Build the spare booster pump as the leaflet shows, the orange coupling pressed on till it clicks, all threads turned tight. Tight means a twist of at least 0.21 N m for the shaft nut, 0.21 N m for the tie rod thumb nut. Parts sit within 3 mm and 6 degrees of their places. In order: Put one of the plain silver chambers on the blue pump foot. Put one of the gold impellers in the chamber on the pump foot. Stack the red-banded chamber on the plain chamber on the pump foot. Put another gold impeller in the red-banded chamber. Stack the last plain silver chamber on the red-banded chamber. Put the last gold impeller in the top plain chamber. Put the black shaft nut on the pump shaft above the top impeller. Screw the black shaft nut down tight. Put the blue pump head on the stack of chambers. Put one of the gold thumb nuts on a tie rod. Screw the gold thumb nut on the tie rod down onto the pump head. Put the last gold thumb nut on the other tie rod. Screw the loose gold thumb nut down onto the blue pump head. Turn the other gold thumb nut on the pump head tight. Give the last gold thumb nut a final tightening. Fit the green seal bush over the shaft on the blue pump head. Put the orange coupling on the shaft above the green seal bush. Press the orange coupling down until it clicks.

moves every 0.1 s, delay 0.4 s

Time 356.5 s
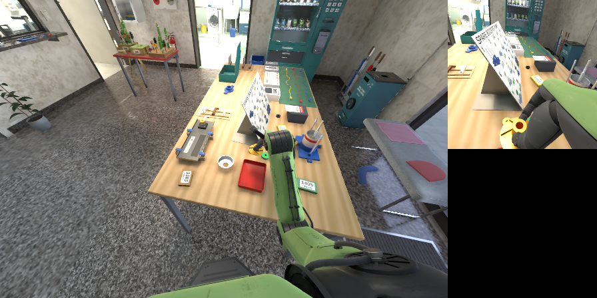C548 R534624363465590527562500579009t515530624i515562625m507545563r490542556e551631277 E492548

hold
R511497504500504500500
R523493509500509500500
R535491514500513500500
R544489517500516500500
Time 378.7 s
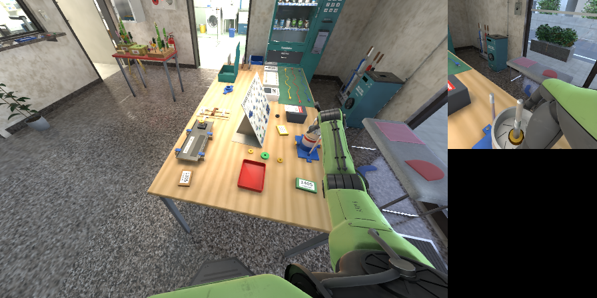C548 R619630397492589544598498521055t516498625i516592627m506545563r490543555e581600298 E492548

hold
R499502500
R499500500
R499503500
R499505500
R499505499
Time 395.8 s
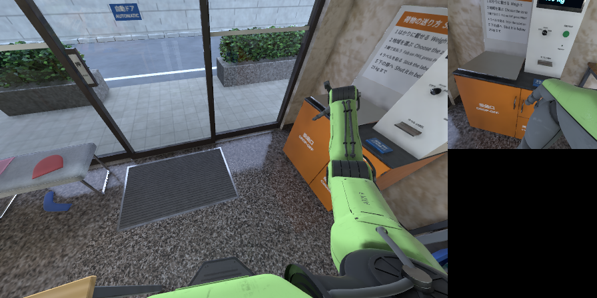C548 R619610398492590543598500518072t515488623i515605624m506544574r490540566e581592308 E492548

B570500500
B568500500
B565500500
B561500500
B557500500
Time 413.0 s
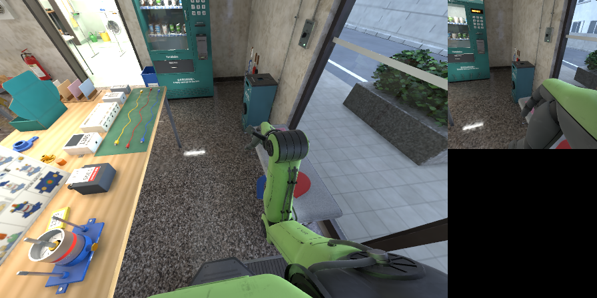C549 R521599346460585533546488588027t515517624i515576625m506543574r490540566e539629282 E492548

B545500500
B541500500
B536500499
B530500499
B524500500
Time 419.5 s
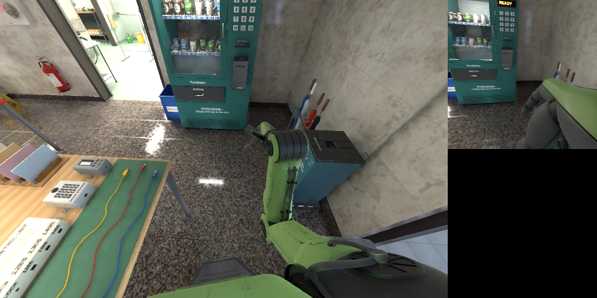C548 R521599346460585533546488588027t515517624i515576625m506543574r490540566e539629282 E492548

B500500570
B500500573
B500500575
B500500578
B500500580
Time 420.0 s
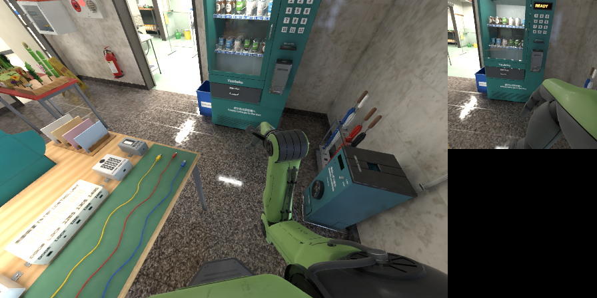C548 R521599346459585533546488588027t515517624i515576625m506543574r490540566e539629282 E492548

R499499500 B500500582
B500500583
R499500500 B500500585
R499500500500500500500 B500500585
B500500585
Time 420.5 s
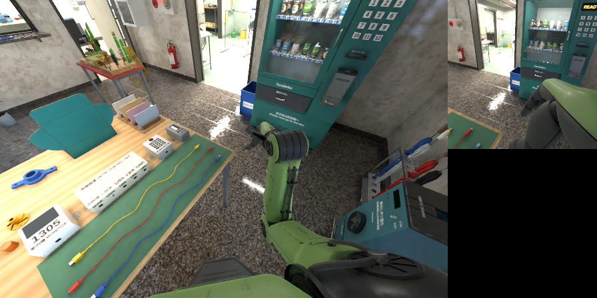C548 R521599346459585533546488588027t515517624i515576625m506543574r490540566e539629282 E492548

B500500585
B500500586
B500500585
B500500584
B500500582
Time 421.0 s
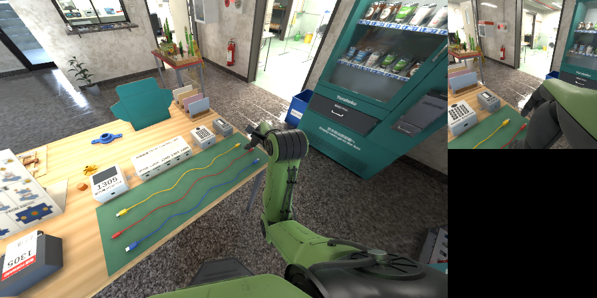C548 R520599346459585533546488588027t515517624i515576625m506543574r490540566e539629282 E492548

B500500581
B500500579
B500500576
B500500574
B500500571
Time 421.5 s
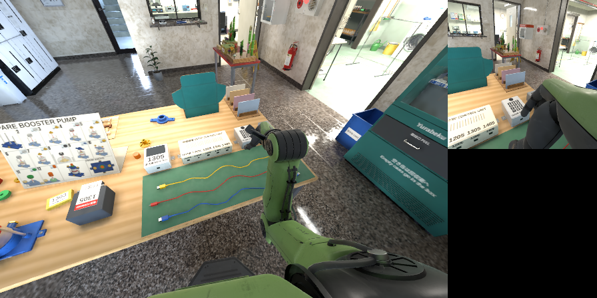C548 R520599346459585533546488588027t515517624i515576625m506543574r490540566e539629282 E492548

B500500568
B500500564
B500500561
R500500499 B500500557
B500500553
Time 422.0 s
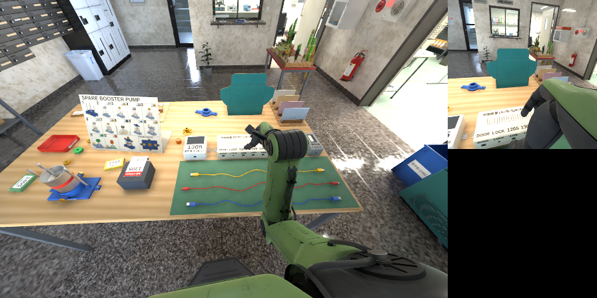C548 R521599346459585533546488588027t515517624i515576625m506543574r490540566e539629282 E492548

R501500500 B500500548
B500500543
B500500539
B500500534
B500500529
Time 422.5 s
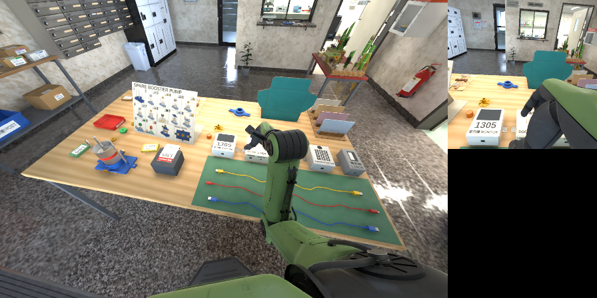C548 R521599346460585533546488588027t515517624i515576625m506543574r490540566e539629282 E492548

B500500523
B500500518
B500500513
R501500499 B500500508
B501500505
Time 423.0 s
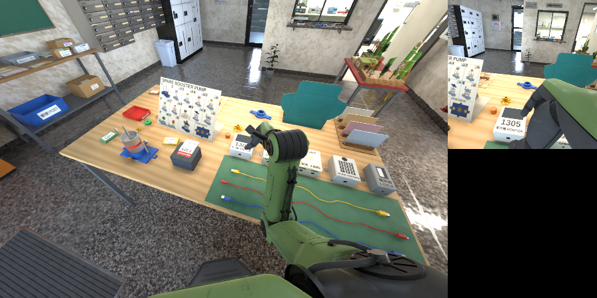C548 R521599346460585533546488588027t515517624i515576625m506543574r490540566e539629282 E492548

R500500500500500500500 B505500511
B513501526
B521501544
B528502556
R498501503 B531502562
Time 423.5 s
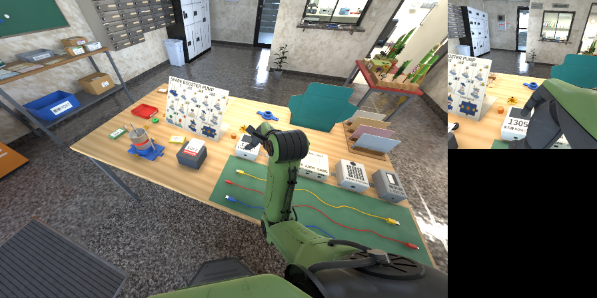C548 R521599346460585533546488588027t515517624i515576625m506543574r490540566e539629283 E492548

B532502563
B530502559
B525501550
B518501536
B510501520
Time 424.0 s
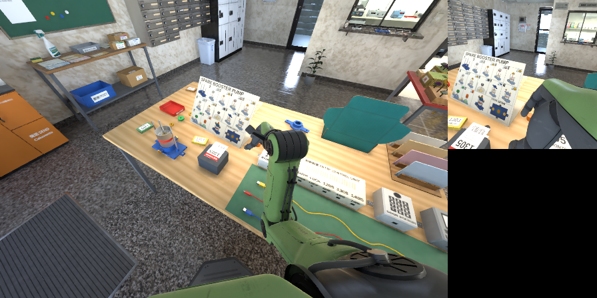C549 R521599346460585533546488588027t515517624i515576625m506543574r490540566e539629282 E492548

hold
R502499497
R501499498
hold
hold
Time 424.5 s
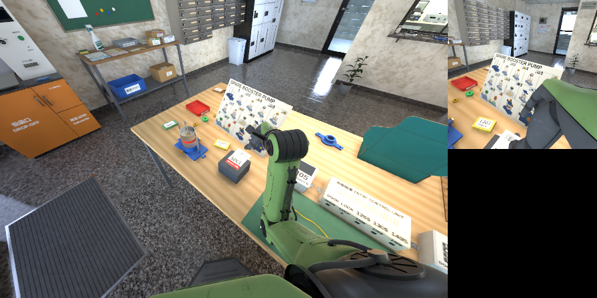C549 R521599346460585533546488588027t515517624i515576625m506543574r490540566e539629282 E492548

hold
hold
R509505504500504500500
R518511510499508500500
R527518516498511500500
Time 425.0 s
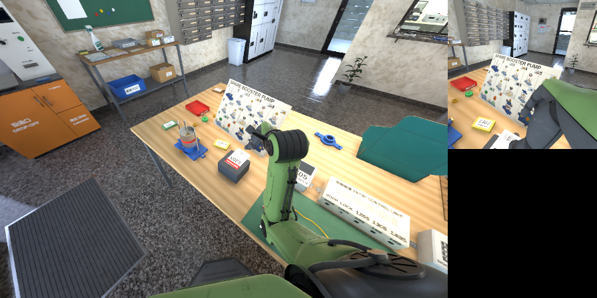C548 R521599346460585533546488588027t515517624i515576625m506543574r490540566e539629282 E492548

R534521520498513500500
R538523521498514500500
R540523521499515500500
R540524522499514500500
R540524522498513500500
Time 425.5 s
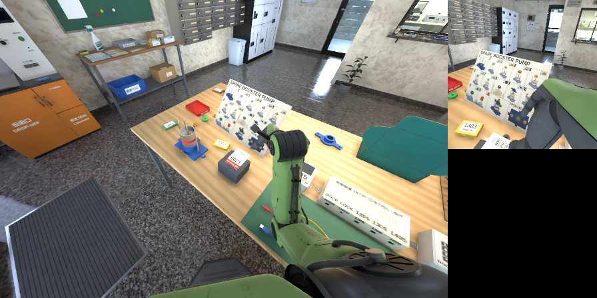C548 R532606353465586537559490580027t515517624i515576625m506543574r490540566e551630279 E492548

R540524522498513500500
R540523522498513501500
R540523522498512501500
R540523522499511500500
R540523522499510500500
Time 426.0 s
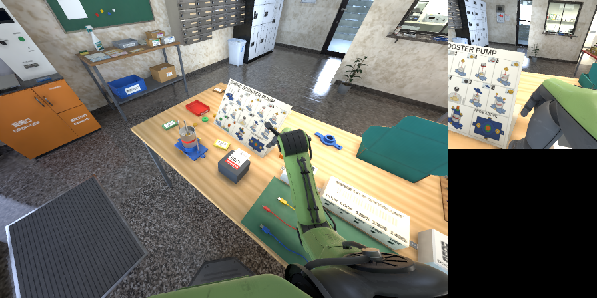C548 R554619365475588541578493562027t515517624i515576625m506543574r490540566e568627276 E492548

R540523522499510500500
R540523522498509501500
R540523522498508501500
R540523522499507501500
R540523521499506501500
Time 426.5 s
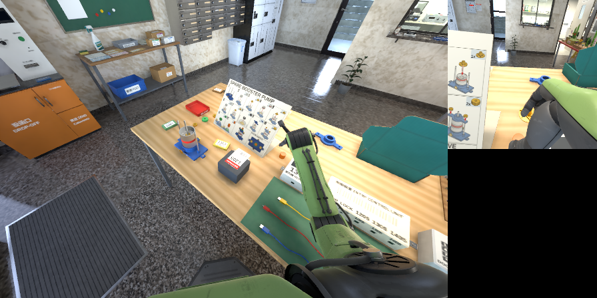C548 R575633378482589543589497545027t515517624i515576625m506543574r490540566e575622279 E492548

R536521519499505500500
R530519516499503500500
R518519509
R506517503500499500500
R501510500
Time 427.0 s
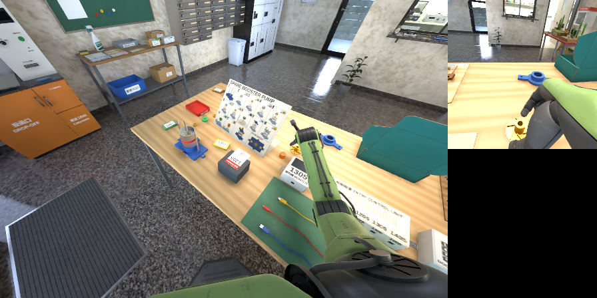C548 R597646390485590542594500534027t515517624i515576625m506543574r490540566e576615287 E492548

R500503499
hold
hold
R500504500500499500500
R500509500
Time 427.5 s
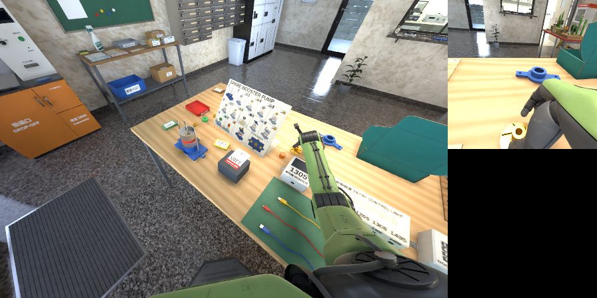C548 R601653392485590541594500534027t515517624i515576625m506543574r490540566e575614290 E492548

R500512500500498500500
R500511499
R500506499
hold
hold
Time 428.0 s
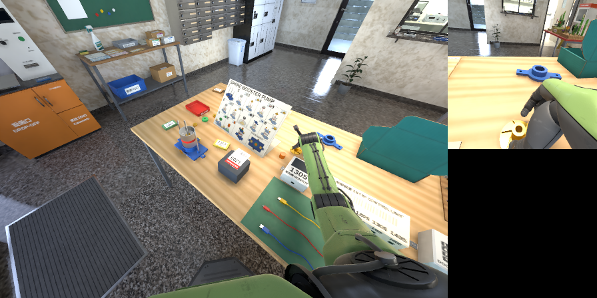C548 R602657392485590541594500535027t515517624i515576625m506543574r490540566e575614289 E492548

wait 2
Rt500506500i500495500
hold
Rt500506500
Rt500505500i500495500
Rt500504500
Rt500504500i500495500
